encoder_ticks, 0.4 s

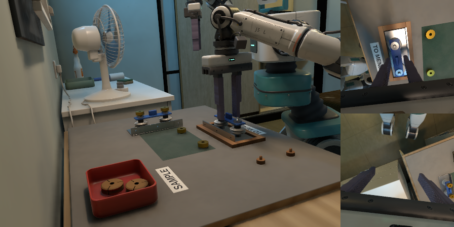R joints 131 10 -94 85 -50 97 -104, 372 8 253, 0 0 -100, 0 100 0, 128. L joints -44 76 66 130 96 -112 -31, 268 427 71, 0 0 -100, 87 49 0, 38. Torso joints 216. Base. Camera 295 1189 273, 17 -95 -24, -98 -16 -8
3539,2162,979,3010,1479,3152,860,128,1547,2915,2794,3525,3139,771,1695,38,216,0,0,2048

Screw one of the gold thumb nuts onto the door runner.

3539,2162,979,3010,1479,3152,860,128,1574,2944,2814,3474,3163,738,1799,38,216,0,0,2048
